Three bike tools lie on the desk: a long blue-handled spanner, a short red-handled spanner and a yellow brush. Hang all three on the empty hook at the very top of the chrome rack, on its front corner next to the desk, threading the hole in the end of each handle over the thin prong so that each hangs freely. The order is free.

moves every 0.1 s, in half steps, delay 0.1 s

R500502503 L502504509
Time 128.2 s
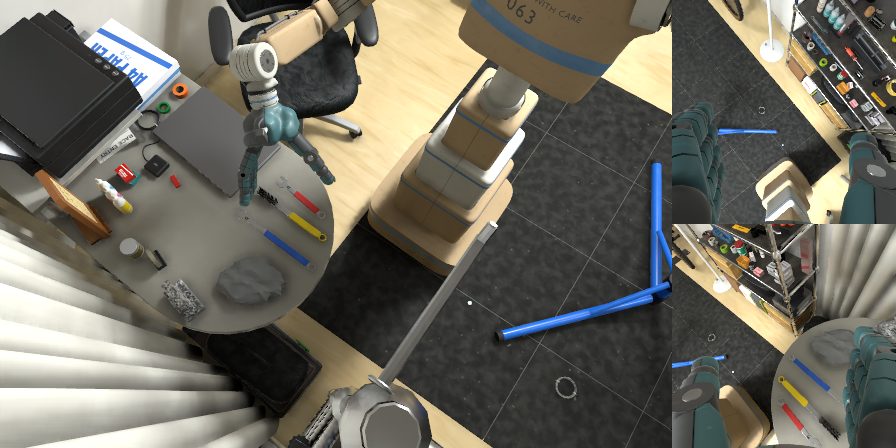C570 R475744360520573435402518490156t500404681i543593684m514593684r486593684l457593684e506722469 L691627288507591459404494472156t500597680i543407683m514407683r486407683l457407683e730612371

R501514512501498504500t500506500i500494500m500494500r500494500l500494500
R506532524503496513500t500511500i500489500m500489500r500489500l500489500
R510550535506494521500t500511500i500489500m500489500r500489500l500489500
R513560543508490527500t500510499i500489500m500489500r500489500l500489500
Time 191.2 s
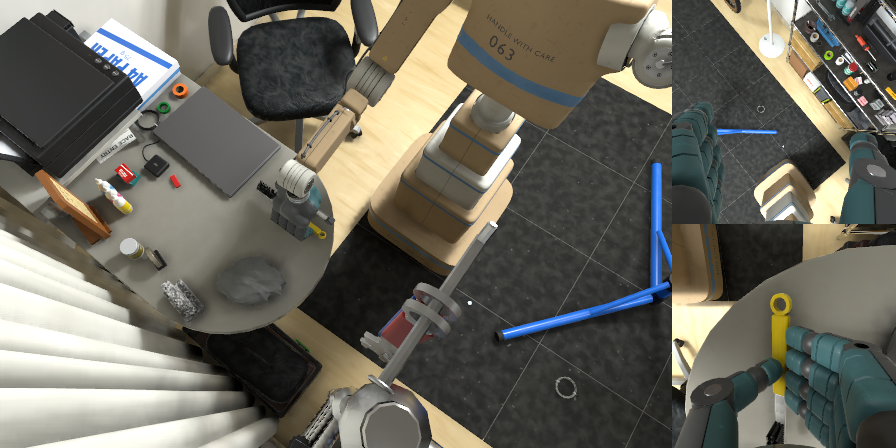C570 R478825368498600498440497420002t500484677i543512681m514512681r486512681l457512681e527757440 L690655288507591459404495472156t500597680i543407683m514407683r486407683l457407683e730640371

R507452512473500521500
R506454511473500521500t500532480
R506458511476500518500
R505466509479500516500
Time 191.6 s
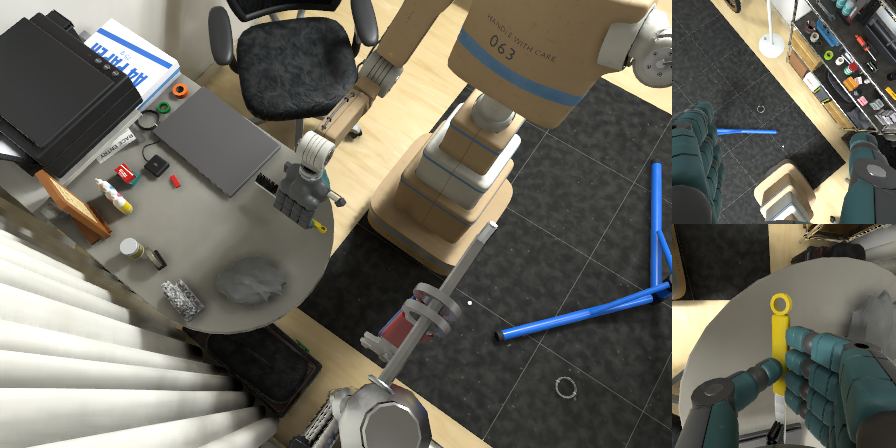C570 R480812369481595476444469423002t500485678i543512681m514512681r486512681l457512681e535768455 L691655288507591459404495472156t500597680i543407683m514407683r486407683l457407683e730640371

R502480503487500510500
R501496502
hold
hold
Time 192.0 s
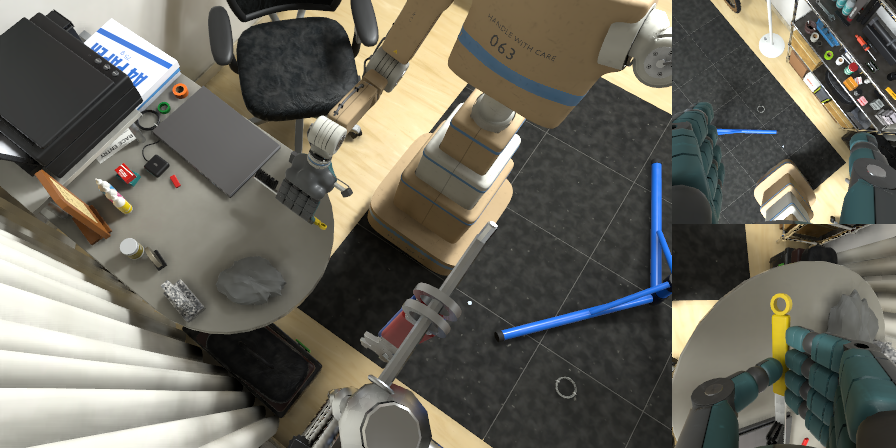C570 R481807370473591467447458427002t500485678i543512681m514512681r486512681l457512681e539772460 L691655288507591459404495472156t500597680i543407683m514407683r486407683l457407683e730640371

R500500503
R501492504e497490492 L502496509e492480506
R500482503e497478492 L503484508e492468506
R498470501e497464492 L503470508e493454508
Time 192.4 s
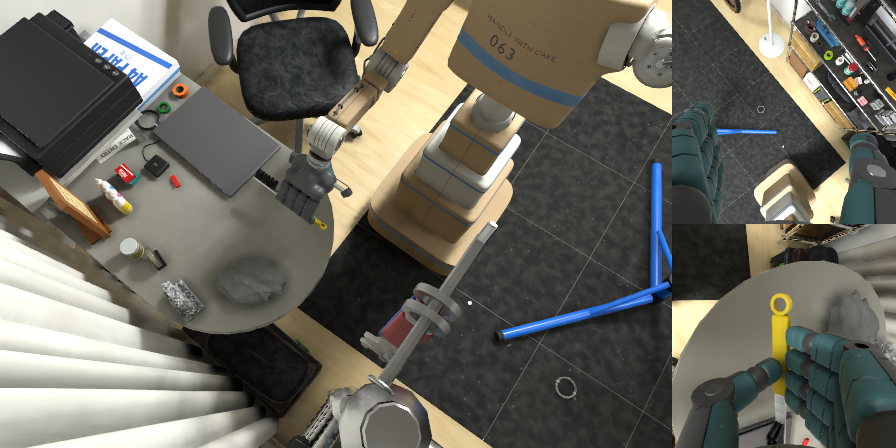C570 R480807370474591467446458427002t500484678i543512681m514512681r486512681l457512681e539771460 L690655288507591459404495472156t500597680i543407683m514407683r486407683l457407683e730639371

R500460503e495456491 L500460507e490440510
R500448503e495452491 L500452507e484428515
R500448503e494452489 L500450507e482428516
R500454503t500533479i500489496m500489496r500489496l500489496e495454491 L502454506e486436511
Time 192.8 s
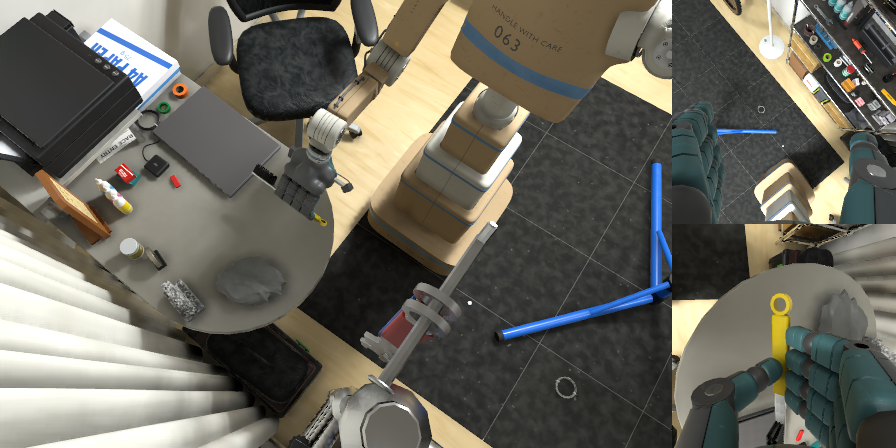C570 R481799370474591467446458427002t500484678i543512681m514512681r486512681l457512681e539763460 L691648288507591459404495472156t500597680i543407683m514407683r486407683l457407683e729629372

R500462503e497454492 L502460506e491446505
R500462503e498454491 L502464506e492448503
R501460502e497454492 L502462506e491446505
R500460503e497454492 L500462507e491446505
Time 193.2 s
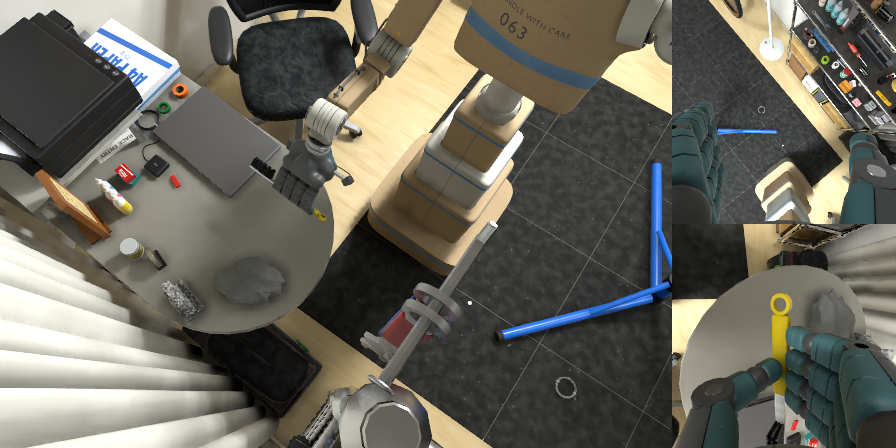C570 R480788370474591467446458427002t500484678i543512681m514512681r486512681l457512681e538754460 L691636288507591459404495472156t500597680i543407683m514407683r486407683l457407683e728619373

R500458503e497454492 L500458507e489444506
R501458504e497454492 L502458509e489442506
R500458503e497454492 L502460509e491446505
R500460503e497454492 L500462507e492448503
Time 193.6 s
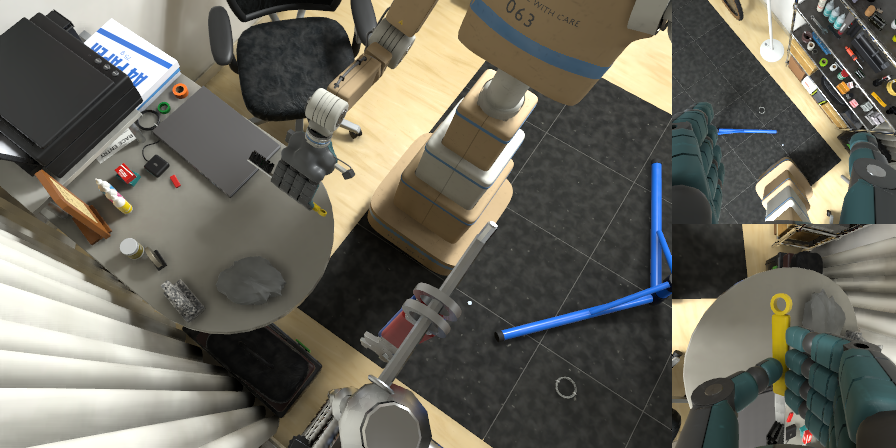C570 R480779370474591467446458427002t500484678i543512681m514512681r486512681l457512681e538744460 L691628288507591459404495472156t500597680i543407683m514407683r486407683l457407683e728609373

R500460503e497454492 L502464506e492446503
R500466503e500456493 L502468506e494454499
R500476503e500460493 L500478507e501466494
L500490507
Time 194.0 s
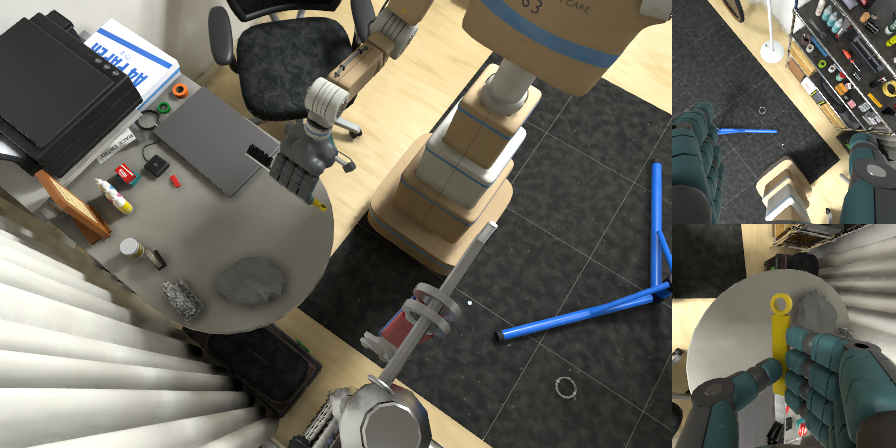C570 R480770370474591467446458427002t500484678i543512681m514512681r486512681l457512681e539735460 L691618288507591459404495472156t500597680i543407683m514407683r486407683l457407683e729601373

hold
hold
hold
Rt500534478
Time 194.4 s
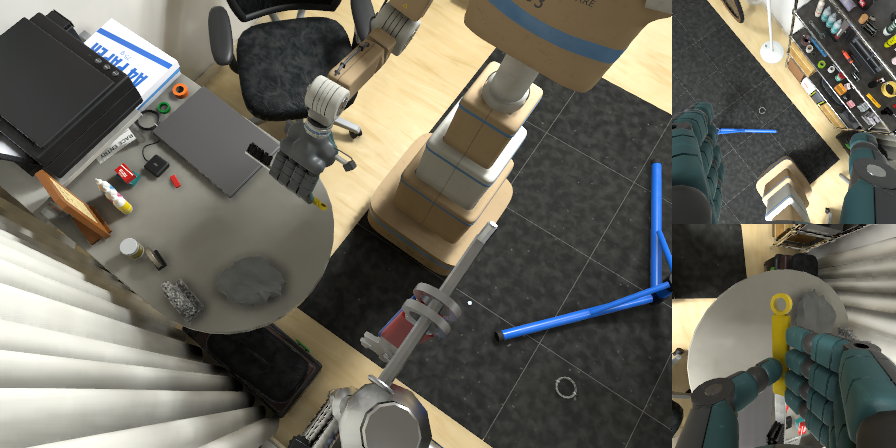C570 R481769370474591467446458427002t500484678i543512681m514512681r486512681l457512681e539733460 L690617288507591459404495472156t500597680i543407683m514407683r486407683l457407683e729600372

R500496503
R504474495496500501500
R509446483490500503500 L503504508
R513420475485502504500
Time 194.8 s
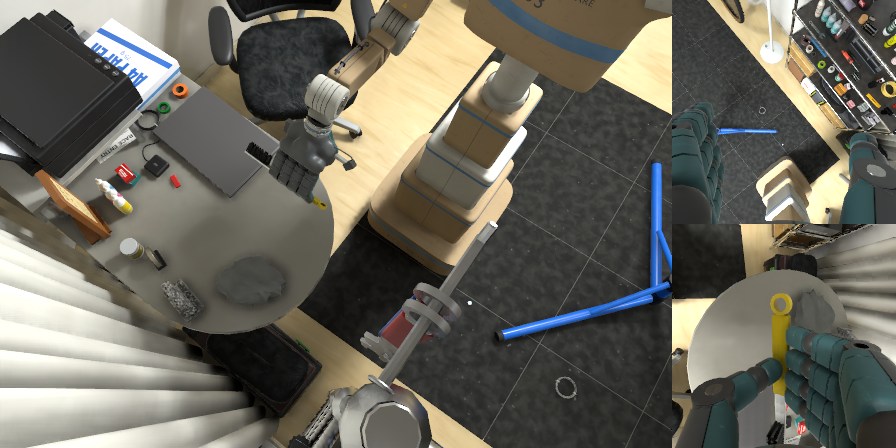C570 R481766370474590466446457427002t500485678i543512681m514512681r486512681l457512681e539733460 L690617288507591459404495472156t500597680i543407683m514407683r486407683l457407683e729600372

R517408469482504503500
R517402467480508500500
R517400467478510497500
R516400468478512497500
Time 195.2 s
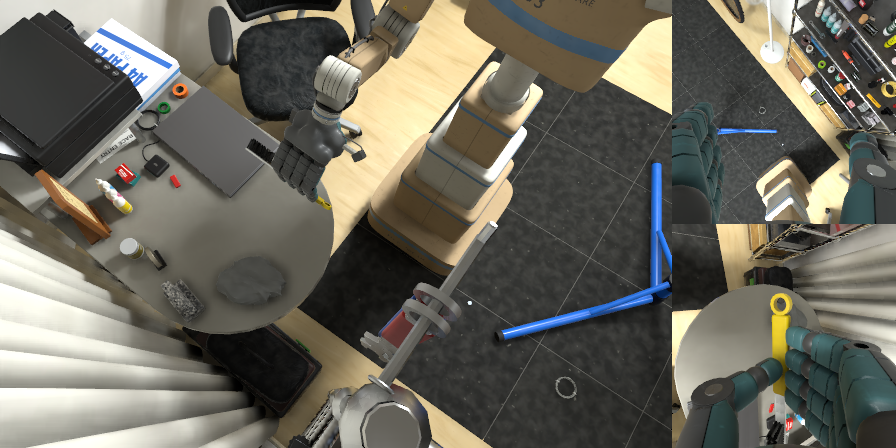C570 R484747362470585456445447435002t500485678i543512681m514512681r486512681l457512681e538731456 L691617288507591459404495472156t500597680i543407683m514407683r486407683l457407683e730600372

R516400468478512497500
R517400467476512496500
R519400465475512494500
R519400465475514494500
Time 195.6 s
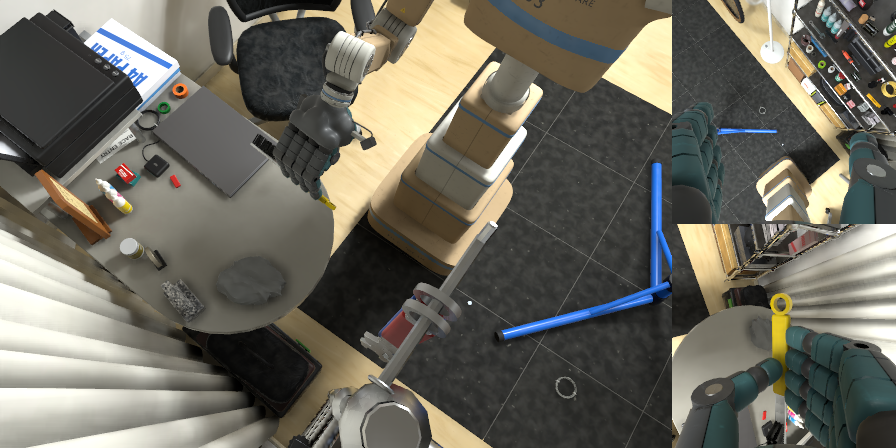C570 R488725354468577445438439451002t500485678i543512681m514512681r486512681l457512681e535728450 L690617288507591459404495472156t500597680i543407683m514407683r486407683l457407683e730600372

R519402465475514491500
R519402465475512491500
R517402467474512490500
R519402465474512490500
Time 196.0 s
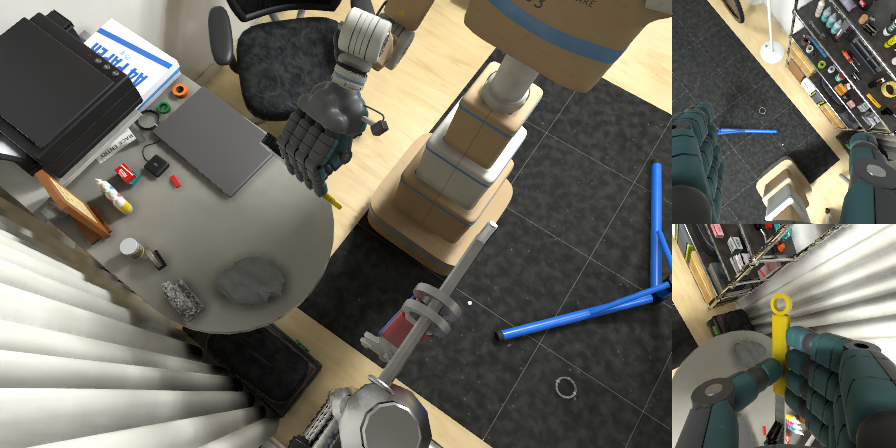C570 R492706347466569436431436467002t500485678i543512681m514512681r486512681l457512681e533722441 L691617288507591459404495472156t500597680i543407683m514407683r486407683l457407683e730600372

R519402465474512490500t500535477i500490497m500490497r500490497l500490497
R520402464473512488500
R522402466472512486500
R522402466472512486500
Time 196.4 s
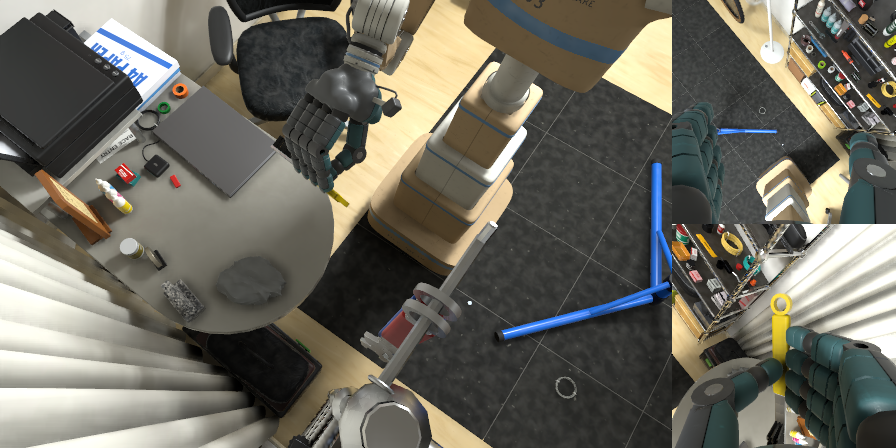C570 R496681337465557426423438488002t500485677i543513682m514513682r486513682l457513682e530714431 L690617288507591459404495472156t500597680i543407683m514407683r486407683l457407683e730600372

R520402464473510485500
R520402464473508485500
R522402466472508486500
R523404464472508486500
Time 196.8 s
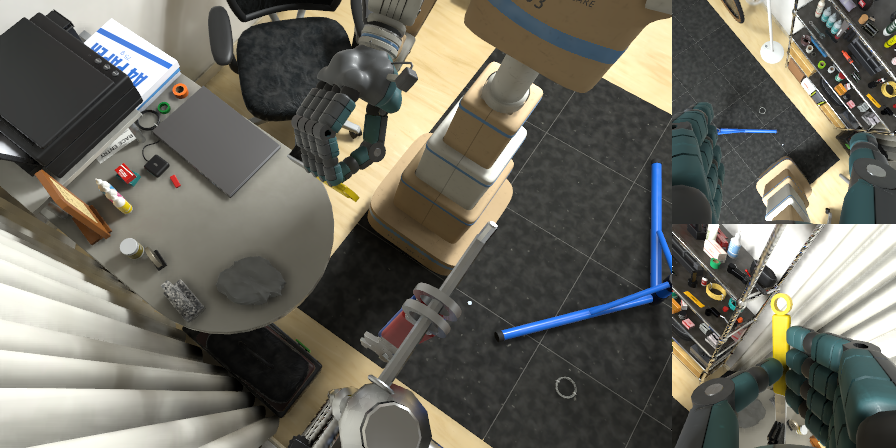C570 R500662329465547419416445504003t500485677i543513682m514513682r486513682l457513682e529704421 L691617288507591459404495472156t500597680i543407683m514407683r486407683l457407683e730600372

R525402463473506485500
R525404463473506485500
R525404463473506485500
R526406462473504485500
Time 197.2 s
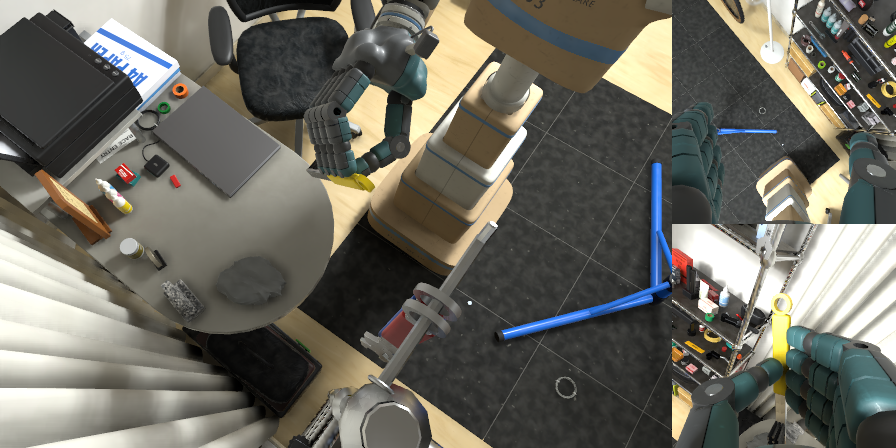C570 R506638319465533412411459521003t500485677i543513682m514513682r486513682l457513682e530693412 L690617288507591459404495472156t500597680i543407683m514407683r486407683l457407683e730600372

R526404462473504485500
R526406462476504486500
R529404462476502486500
R529404462479502486500
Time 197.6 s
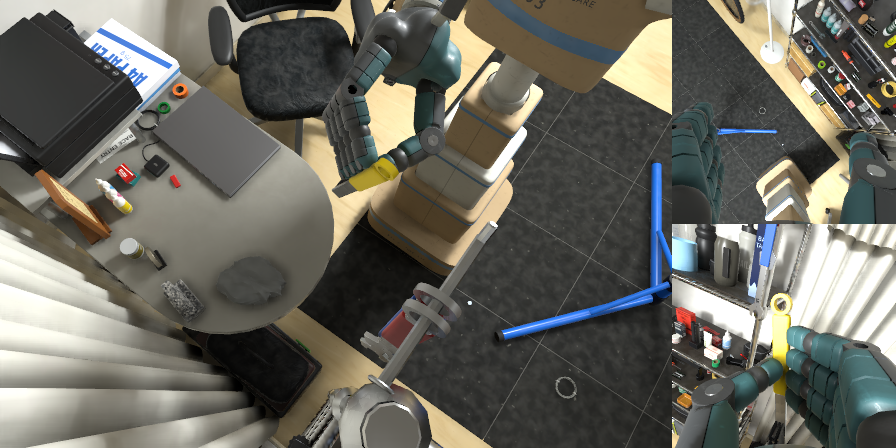C570 R512617309465521409408475530003t500485677i543513682m514513682r486513682l457513682e532680404 L690617288507591459404495472156t500597680i543407683m514407683r486407683l457407683e730600372

R526406462479504486500
R526406462480502487500
R527406459481502489500
R522408453481502489500
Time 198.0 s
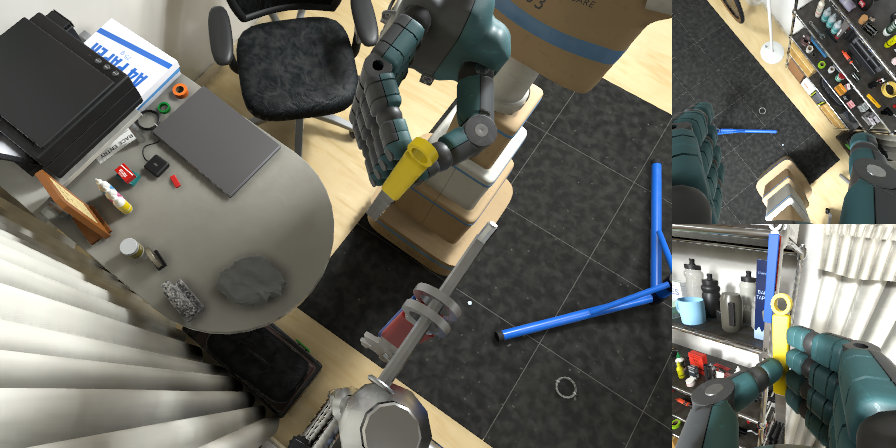C570 R517599301465512407407488534003t500485677i543513682m514513682r486513682l457513682e535664398 L690617288507591459404495472156t500597680i543407683m514407683r486407683l457407683e730600372

R518414445483500491500
R508428438486500495500
R500440434490500500500
R494460444
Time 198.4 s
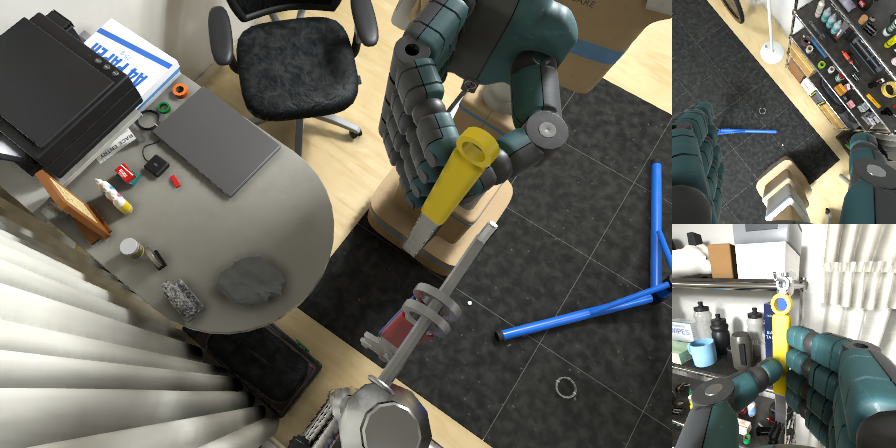C570 R522578286465503406406500535003t500485677i543513682m514513682r486513682l457513682e540646395 L691617288507591459404495472156t500597680i543407683m514407683r486407683l457407683e730600372

R491474459
R491490479
hold
R496504508498500501500
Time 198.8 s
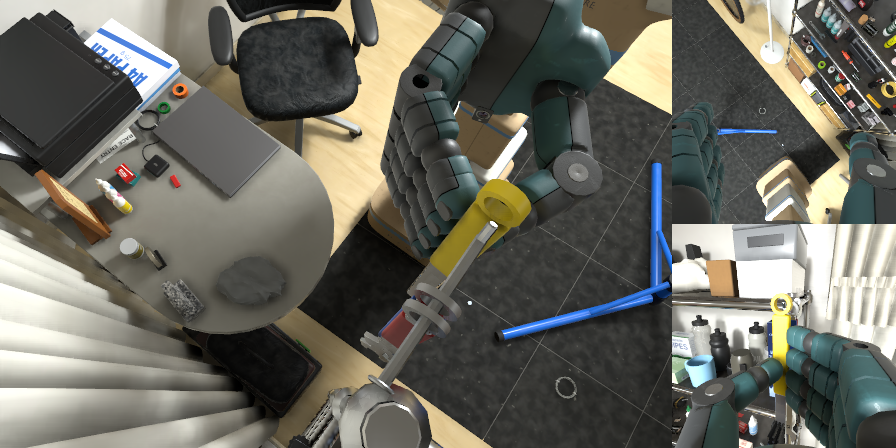C570 R521571275465501406406500535003t500485677i543513682m514513682r486513682l457513682e544632395 L690617287507591459404495472156t500597680i543407683m514407683r486407683l457407683e730600372

hold
hold
hold
R500502507
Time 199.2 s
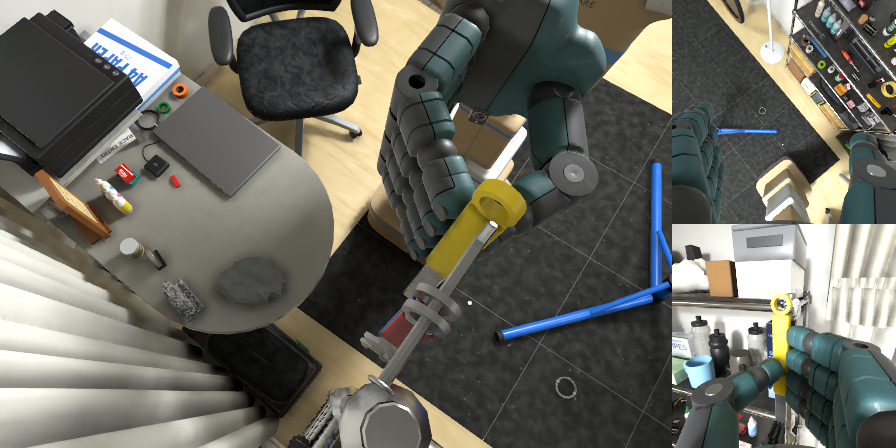C570 R520571276465500406406500535003t500485677i543513682m514513682r486513682l457513682e543633395 L690617288507591459404495472156t500597680i543407683m514407683r486407683l457407683e730600372

R500502510
R500502510
hold
hold
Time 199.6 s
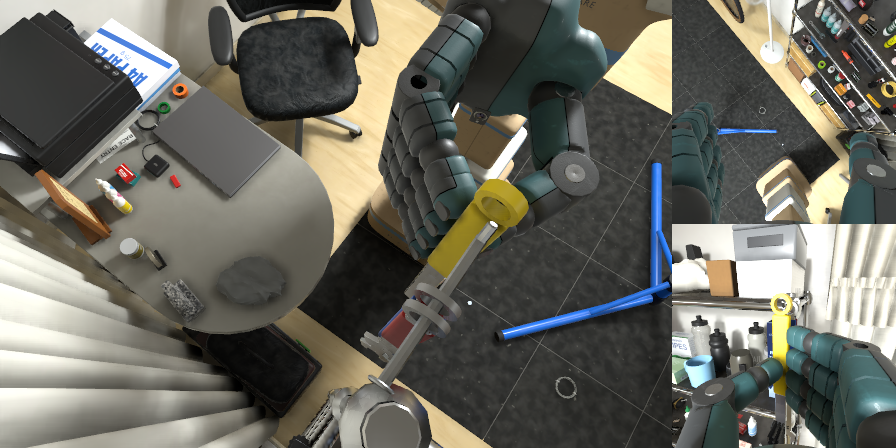C570 R521571276465500406406500535003t500485677i543513682m514513682r486513682l457513682e543633395 L691617288507591459404495472156t500597680i543407683m514407683r486407683l457407683e730600372

R500502507
R501502504
R501504502
R502504499
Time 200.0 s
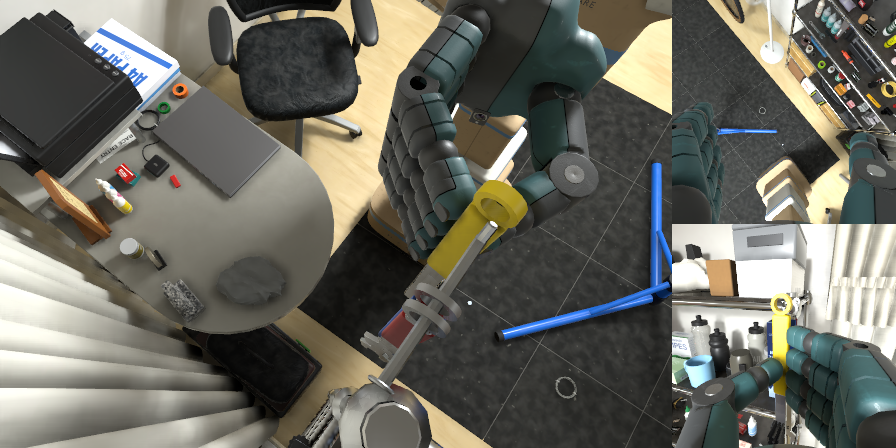C570 R521571275465500406406500535003t500485677i543513682m514513682r486513682l457513682e543633395 L690617288507591459404495472156t500597680i543407683m514407683r486407683l457407683e730600372

R500504497
R496502498
R493500498
R492500499
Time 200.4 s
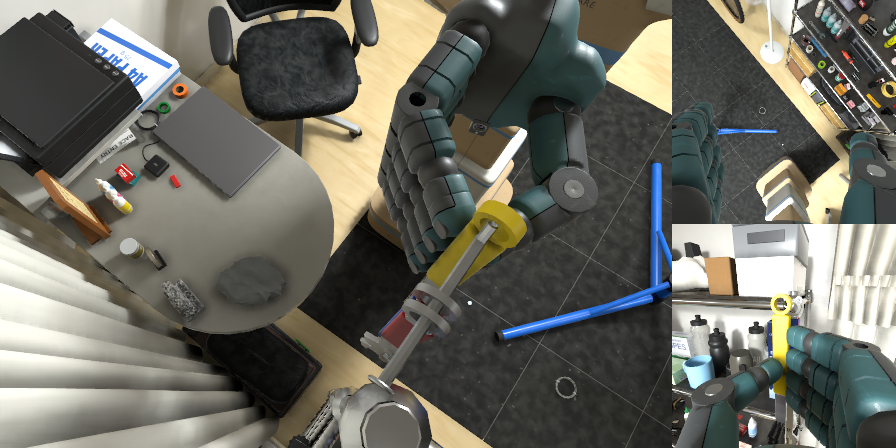C570 R520572273465500406406500535003t500485677i543513682m514513682r486513682l457513682e544632395 L691617288507591459404495472156t500597680i543407683m514407683r486407683l457407683e730600372

R493502500
R494502499t500535476
R494502499
R494502499
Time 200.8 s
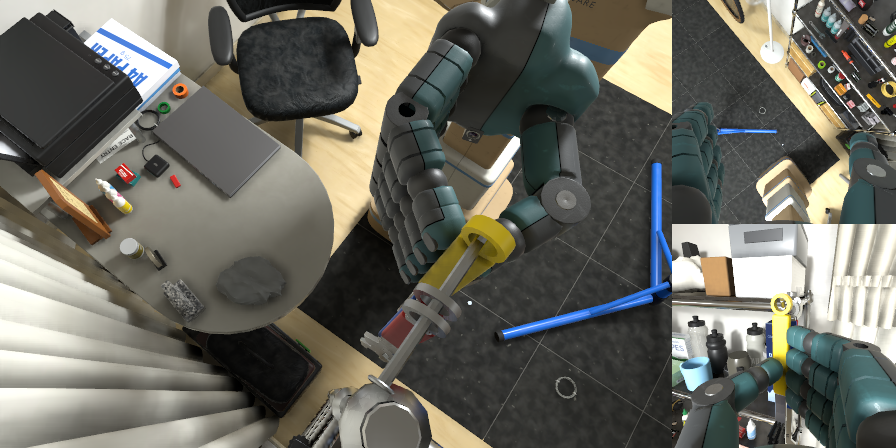C570 R519572271465500406406500535003t500485677i543513682m514513682r486513682l457513682e545629395 L690617288507591459404495472156t500597680i543407683m514407683r486407683l457407683e730600372

R494502499
R493504500
R493506500
R494508502
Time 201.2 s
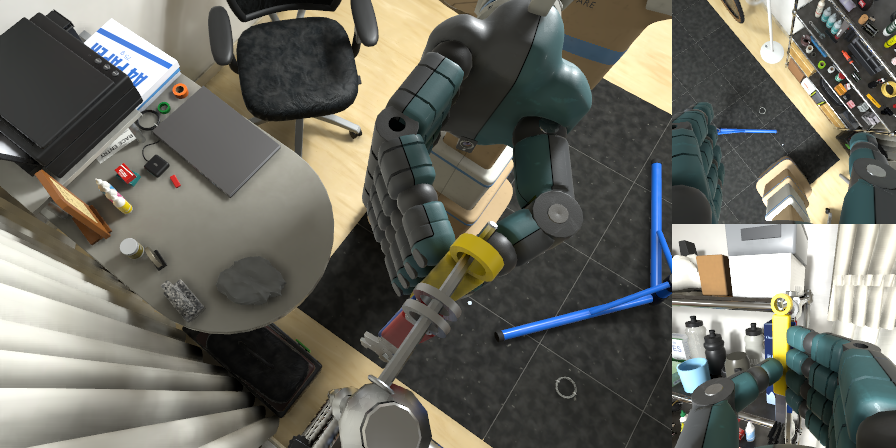C570 R517572269465500406406500535003t500485677i543513682m514513682r486513682l457513682e545627395 L691617288507591459404495472156t500597680i543407683m514407683r486407683l457407683e730600372

R496508501
R496508501
R496508505
R499510508
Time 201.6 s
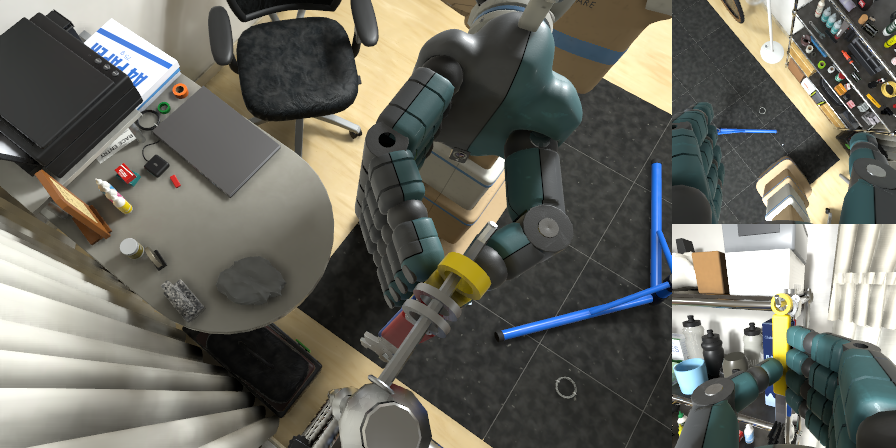C570 R516573267465500406406500535003t500485677i543513682m514513682r486513682l457513682e546625396 L690617288507591459404495472156t500597680i543407683m514407683r486407683l457407683e730600372

R500510510
hold
hold
hold
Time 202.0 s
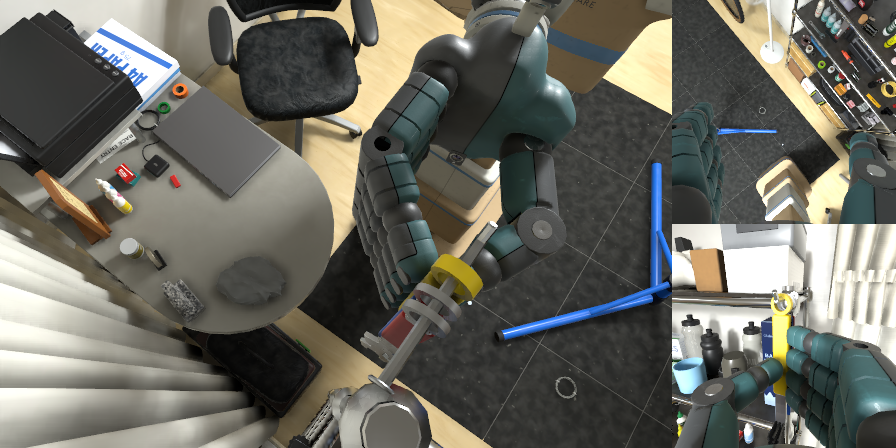C570 R516574267465500406406500535003t500485677i543513682m514513682r486513682l457513682e546626395 L690617288507591459404495472156t500597680i543407683m514407683r486407683l457407683e730600372

Rt500532479i500490496m500490496r500490496l500490496
Rt500516492i500495498m500495498r500495498l500495498
R502504509500500500500t500499500i500501500m500501500r500501500l500501500
hold
Rt500498500i500502500m500502500r500502500l500502500
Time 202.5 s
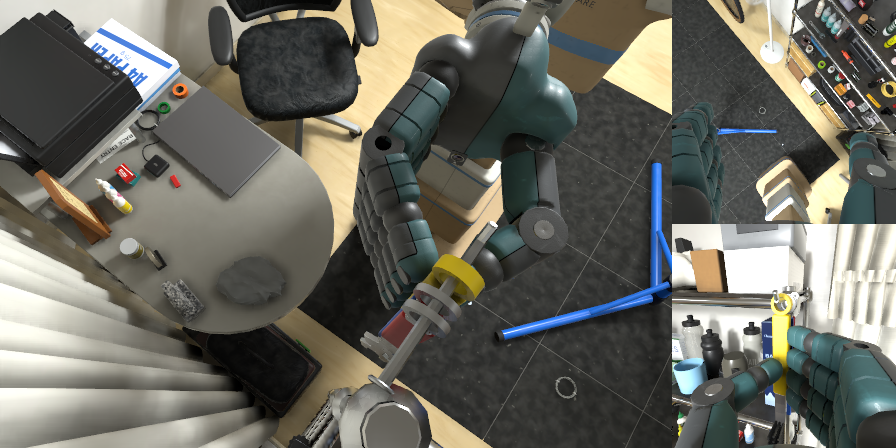C570 R516574267465500406406500535004t500484678i543514683m514514683r486514683l457514683e546626395 L690617288507591459404495472156t500597680i543407683m514407683r486407683l457407683e730600372

Rt500497500i500502500m500502500r500502500l500502500
Rt500496500i500504500m500504500r500504500l500504500
Rt500492501i500509500m500507500r500507500l500507500
Rt500492502i500509501m500507501r500507501l500507501
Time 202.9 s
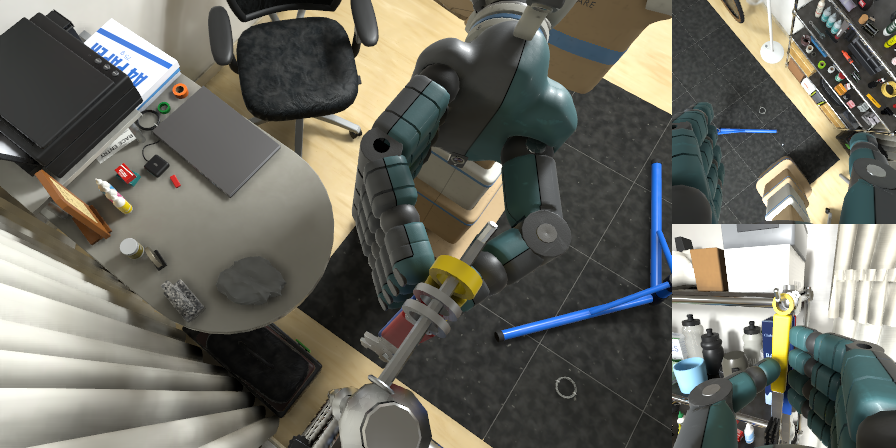C570 R516574267465500406406500535010t500481678i543517683m514517683r486517683l457517683e546626395 L691617287507591459404495472156t500597680i543407683m514407683r486407683l457407683e730600372

Ri500506501
Rt500495502
Rm500501500r500501500l500501500
Ri500501500m500501500r500501500l500501500
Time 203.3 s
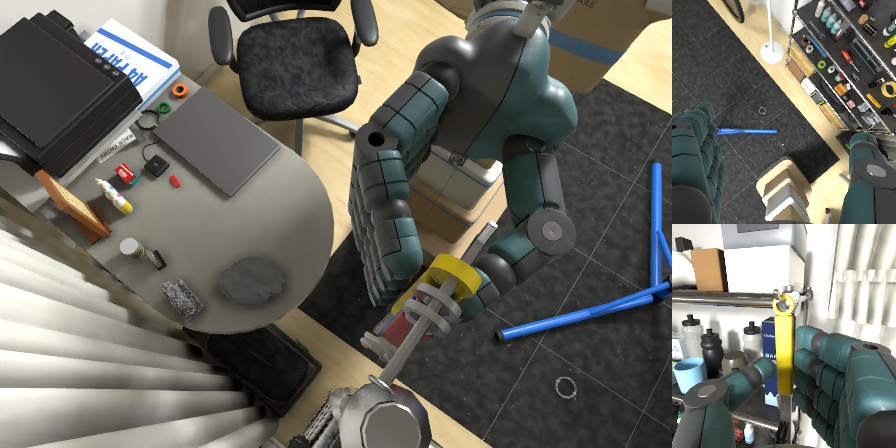C570 R516574267465500406406500535023t500475679i543523683m514523683r486523683l457523683e546626395 L690617288507591459404495472156t500597680i543407683m514407683r486407683l457407683e730600372

hold
hold
hold
hold
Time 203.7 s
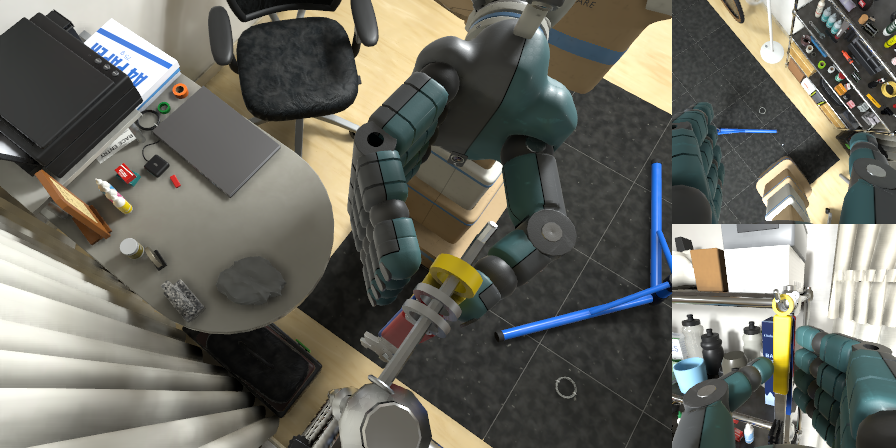C570 R516574267465500406406500535024t500474680i543524684m514524684r486524684l457524684e546626395 L691617288507591459404495472156t500597680i543407683m514407683r486407683l457407683e730600372

R500502513
R501502514t500499500
hold
hold
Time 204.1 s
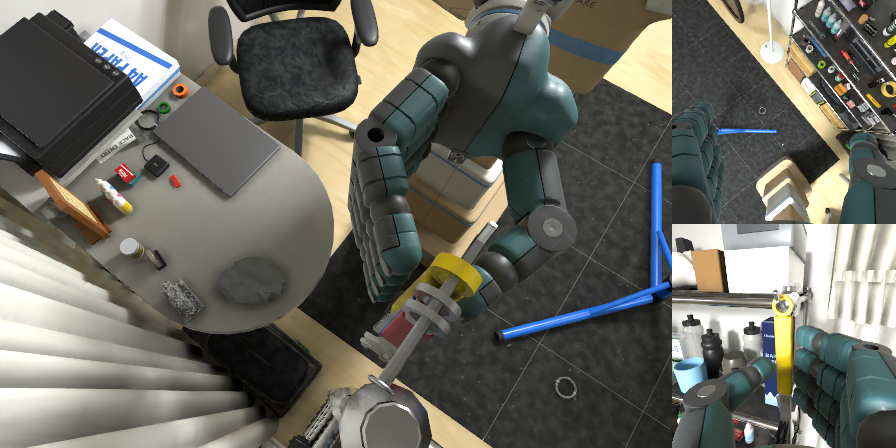C570 R516574268465500406406500535025t500474680i543524684m514524684r486524684l457524684e545627395 L690617288507591459404495472156t500597680i543407683m514407683r486407683l457407683e730600372

hold
hold
hold
hold
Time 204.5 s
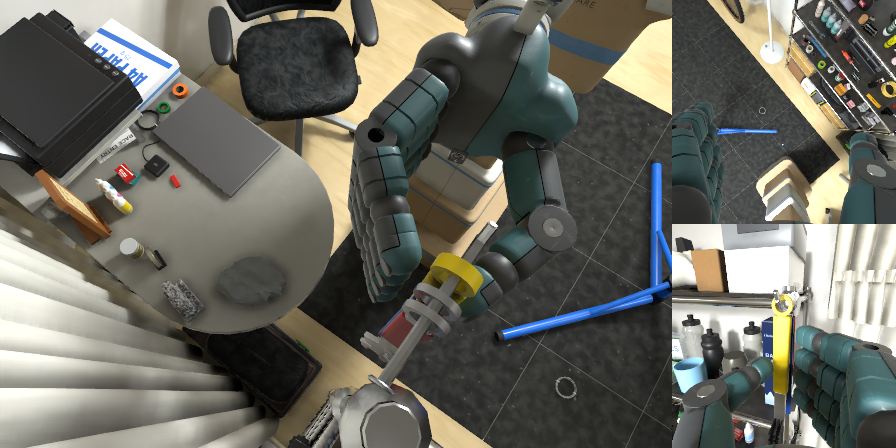C570 R516574268465500406406500535025t500473680i543524684m514524684r486524684l457524684e545627395 L690617288507591459404495472156t500597680i543407683m514407683r486407683l457407683e730600372

R507502525t500496500i500504500m500504500r500504500l500504500
R516502541t500491500i500509500m500509500r500509500l500509500
R522502559t500485500i500514500m500514500r500514500l500514500
R527502570t500482500i500517500m500517500r500517500l500517500
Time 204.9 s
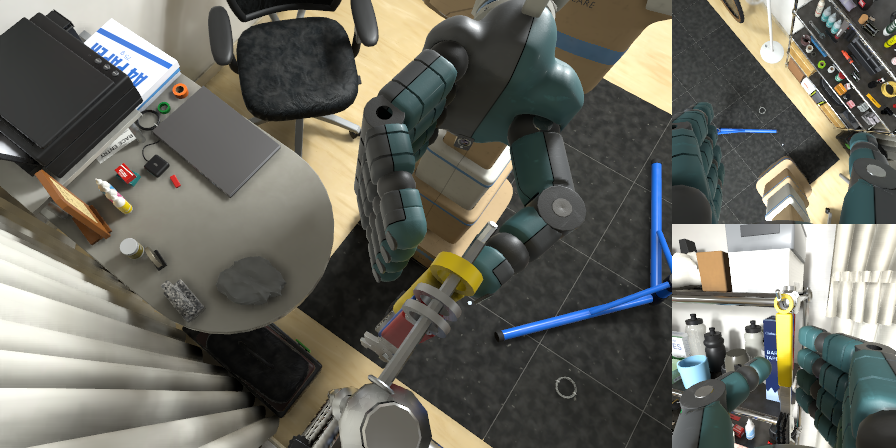C570 R518574272465500406406500535034t500469680i543529684m514529684r486529684l457529684e544632395 L690617288507591459404495472156t500597680i543407683m514407683r486407683l457407683e730600372

R525502584t500486500i500512500m500512500r500512500l500512500
R519500594
R511500593
R502500584 L502504509
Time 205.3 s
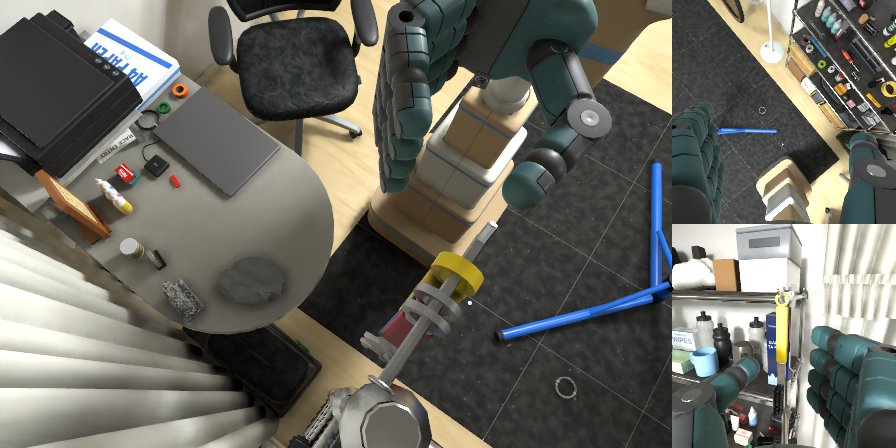C570 R524574290465499406406500535062t500455680i543543684m514543684r486543684l457543684e540645395 L691617288507591459404495472156t500597680i543407683m514407683r486407683l457407683e730600372

R498502570i500501500m500501500r500501500l500501500
R496502554
R496502531
hold
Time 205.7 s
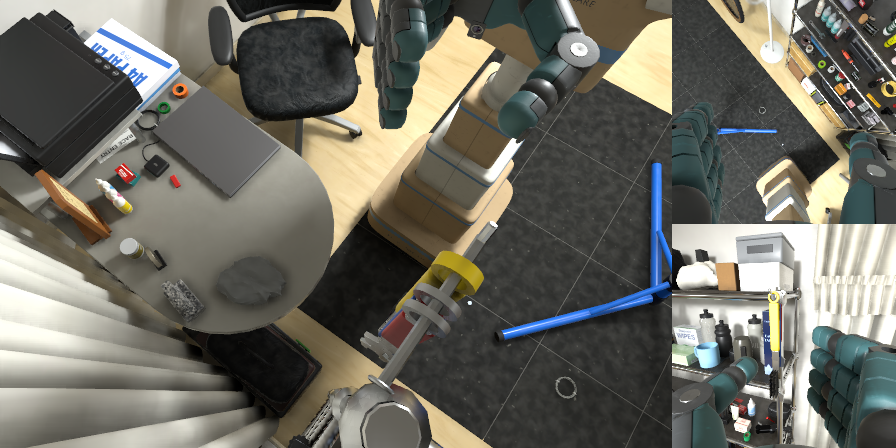C570 R524574302465500406406500535064t500454680i543543684m514543684r486543684l457543684e536651396 L690617288507591459404495472156t500597680i543407683m514407683r486407683l457407683e730600372

hold
hold
R500500507
hold
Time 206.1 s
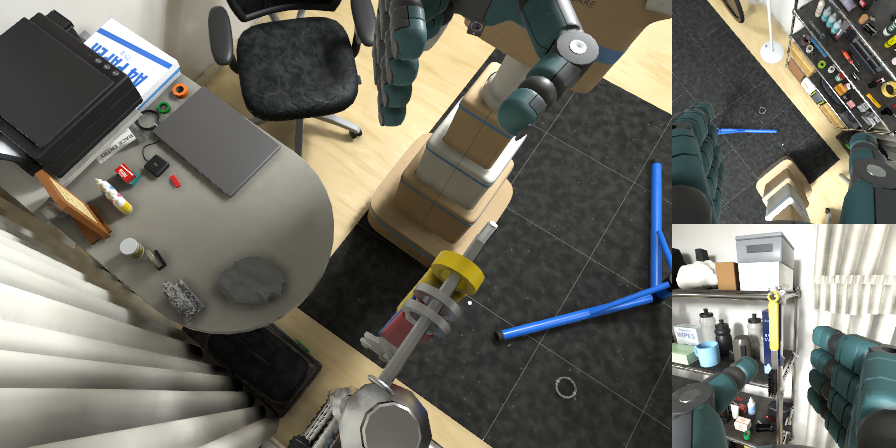C570 R524574303465500406406500535064t500454680i543543684m514543684r486543684l457543684e536651396 L691617288507591459404495472156t500597680i543407683m514407683r486407683l457407683e730600372

R498498507
hold
hold
hold
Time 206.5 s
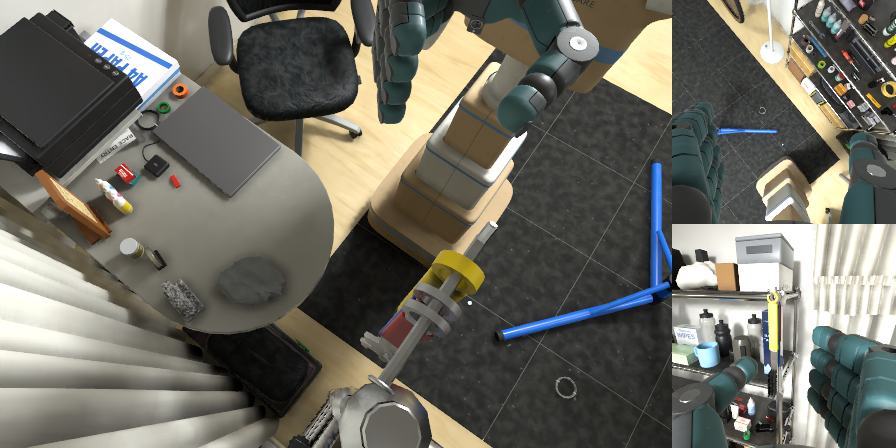C570 R523574303465500406406500535064t500454680i543543684m514543684r486543684l457543684e536651397 L690617288507591459404495472156t500597680i543407683m514407683r486407683l457407683e730600372

hold
hold
R499500506
hold
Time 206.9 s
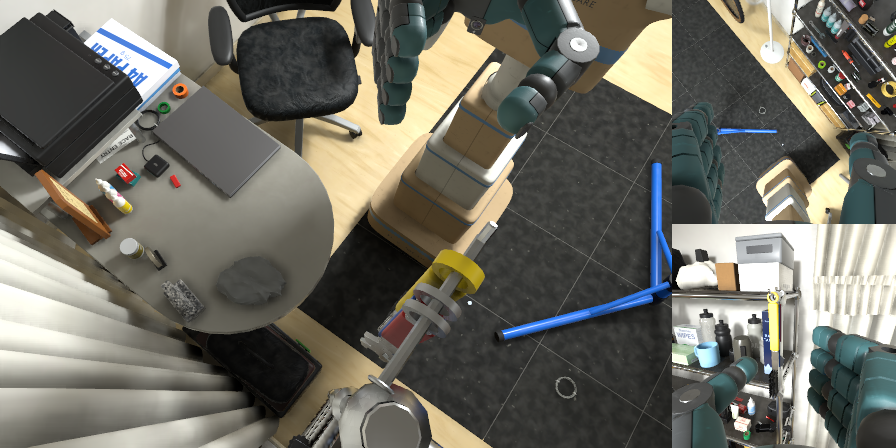C570 R523574303465500406406500535064t500454680i543543684m514543684r486543684l457543684e536651396 L691617288507591459404495472156t500597680i543407683m514407683r486407683l457407683e730600372

hold
hold
hold
hold
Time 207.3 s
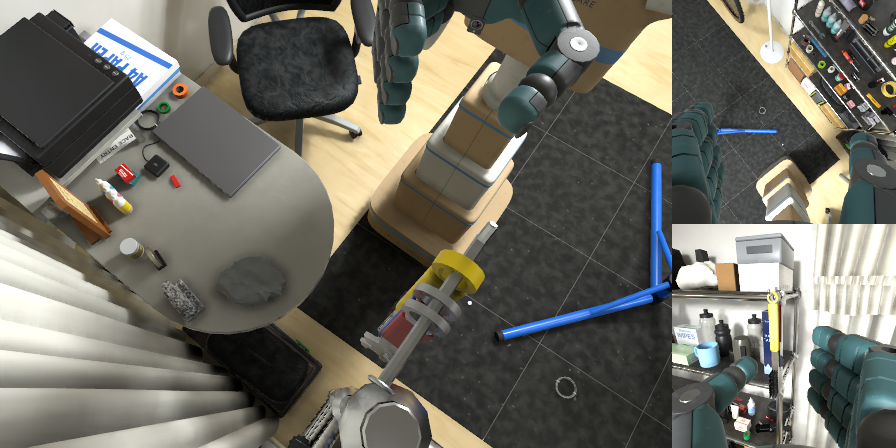C570 R523574303465500406406500535064t500454680i543543684m514543684r486543684l457543684e536650396 L690617288507591459404495472156t500597680i543407683m514407683r486407683l457407683e730600372

done
